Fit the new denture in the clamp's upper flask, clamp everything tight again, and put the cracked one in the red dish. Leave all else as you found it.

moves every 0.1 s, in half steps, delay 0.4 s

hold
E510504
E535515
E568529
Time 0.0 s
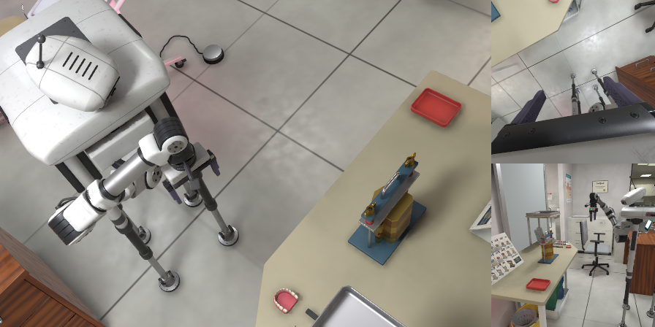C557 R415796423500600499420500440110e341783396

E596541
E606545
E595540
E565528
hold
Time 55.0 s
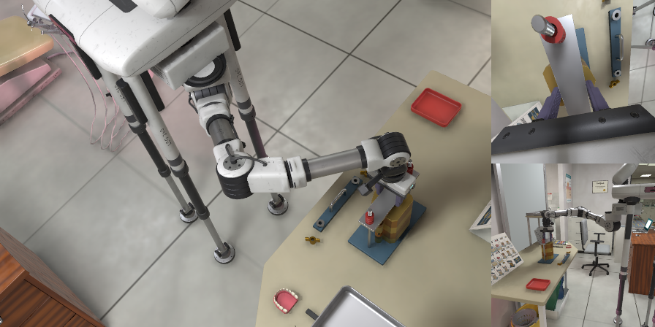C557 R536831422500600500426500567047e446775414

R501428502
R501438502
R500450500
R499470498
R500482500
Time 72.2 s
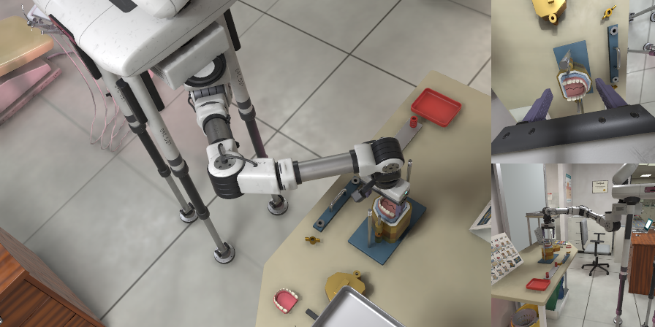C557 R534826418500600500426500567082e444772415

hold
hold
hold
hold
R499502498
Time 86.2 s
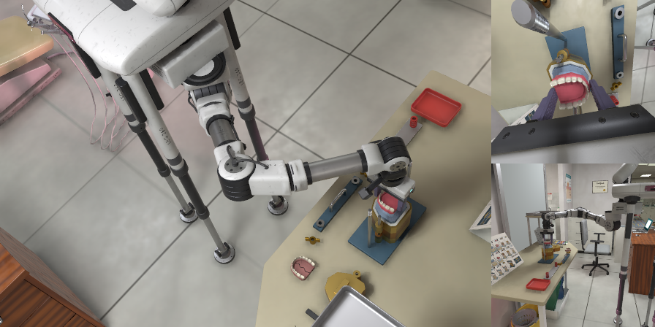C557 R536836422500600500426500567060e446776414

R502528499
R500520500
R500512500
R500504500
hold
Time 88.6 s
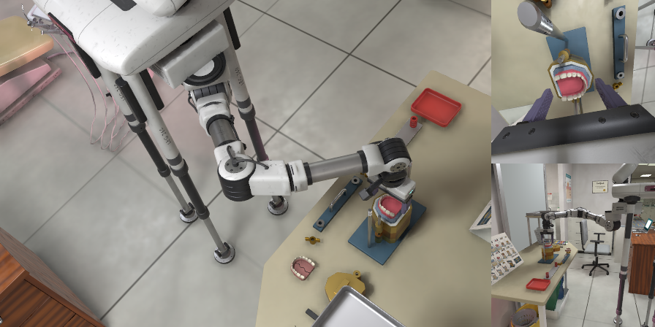C557 R535833420500600500426500567081e444774414

R430510408
R431522409
R433536412
R437550417
R446568430
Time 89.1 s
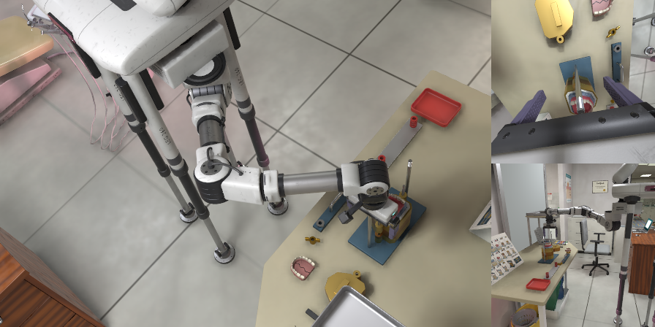C557 R519828398501600500426500567110e428774411

R456582443
R470582462
R486566481
R495542494
R499522498
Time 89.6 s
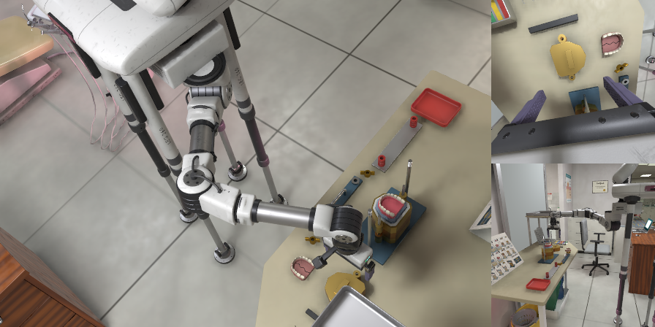C557 R504841377500600501426500567110e418783409

R500510500
hold
hold
hold
hold
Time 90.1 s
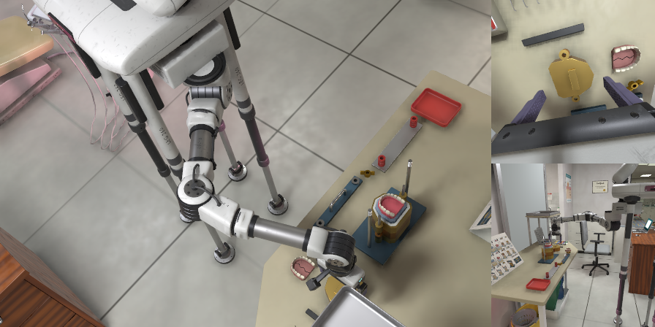C557 R501854373500600500426500567110e418788409

hold
R498524501498498501500
R497548502
R500560503
R500556500
R500544500
R500528500
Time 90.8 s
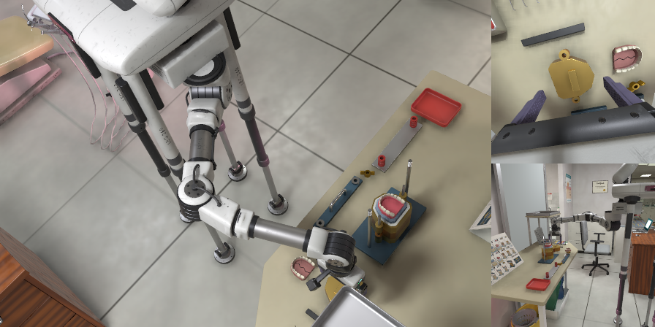C557 R501857373500600500425500567110e418790409

R501512502
hold
hold
R499500498500500500474
hold
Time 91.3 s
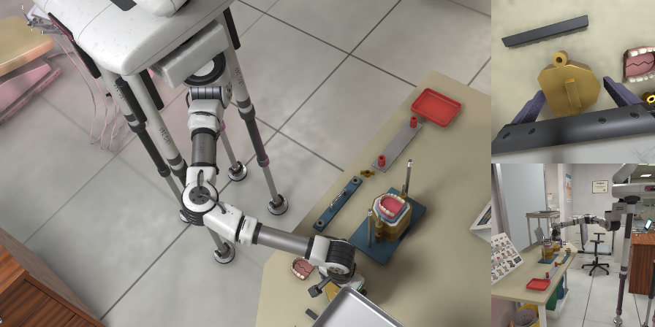C557 R501868373500600500425500567110e418795408

hold
hold
hold
hold
hold
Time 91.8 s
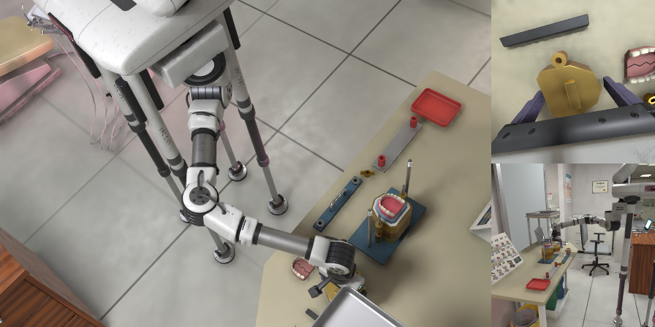C557 R500868373500600500425500567103e418795408

hold
R500492500
R500478503
R499444506
R497410512
R494386529
R490388547e470450507
R491398566e467452509
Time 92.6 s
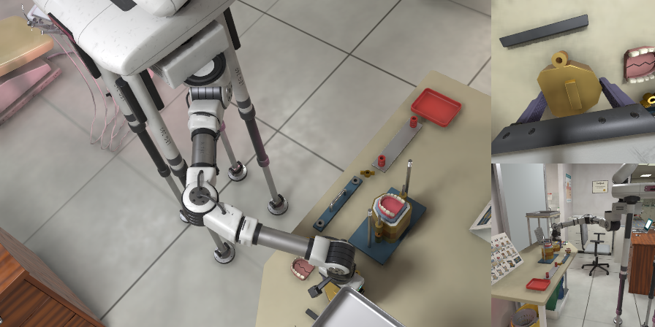C557 R500867374499600500425500567096e418793408

R492412580e468454511
R497424594502500499500e475456511
R503436602e485458511
R515446605
R528452606
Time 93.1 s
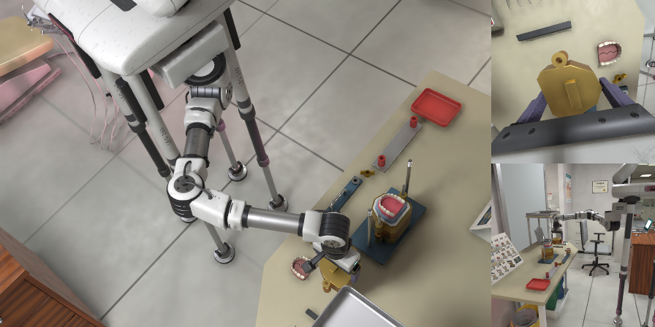C557 R498841385500600499425500566096e410780410

R546462600
R565468592
R586476571
R601480547
R609486520
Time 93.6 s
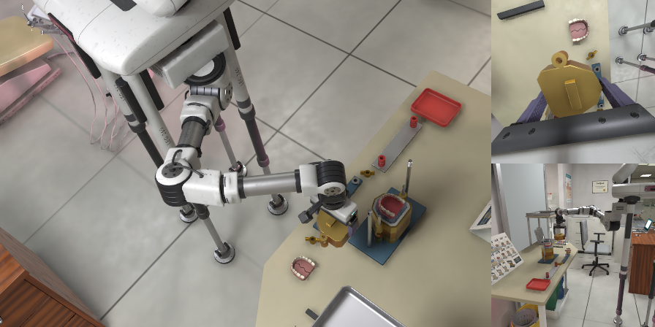C557 R502828411500600500425500567096e412771412

R604490500
R582494487
R555496484
R529498486
R512498493
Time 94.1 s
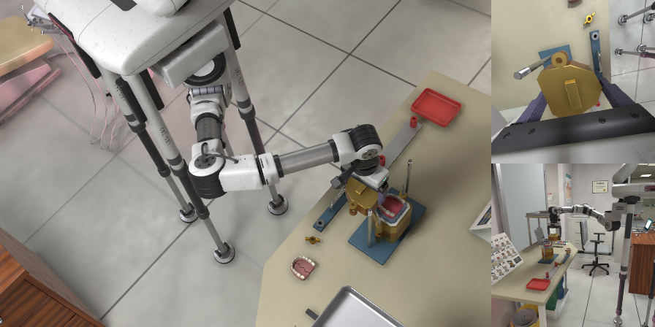C557 R526824425499600500425499566096e438769414

R503496498
hold
R499494498
hold
hold
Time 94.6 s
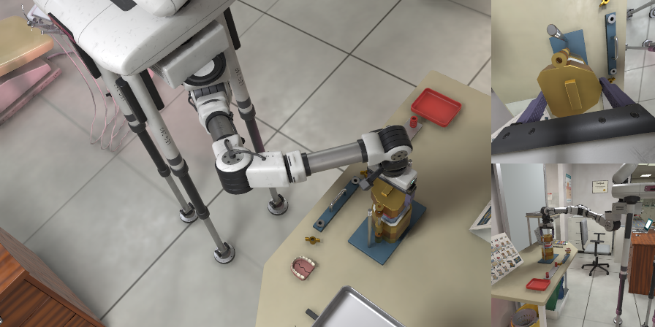C557 R536824422500600500425500567096e446770415

hold
R500502500497502500500
R500512500
R500516500
R500514500
hold
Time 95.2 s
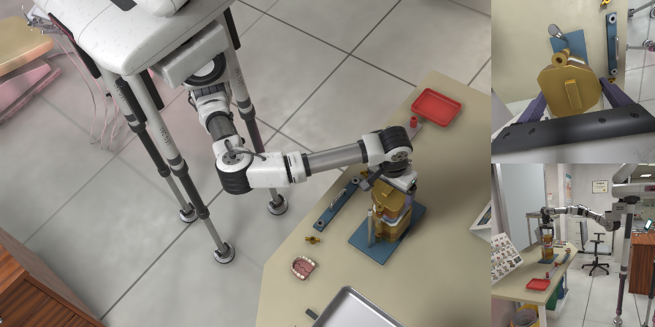C557 R536825422500600500426500567096e446771415

hold
hold
hold
hold
R500506500
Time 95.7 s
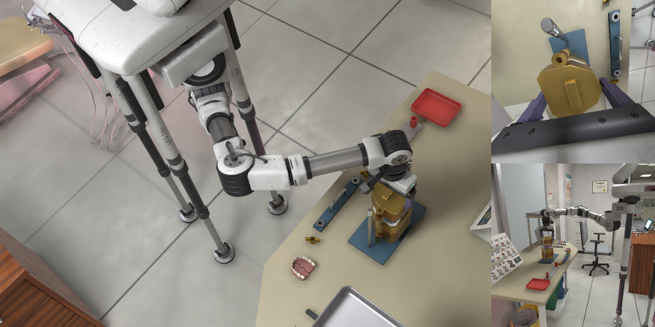C557 R537829422500600499426500567096e446772415

R498522501
R498538501
R500542500
R498534501
R498518501
R498504501
hold
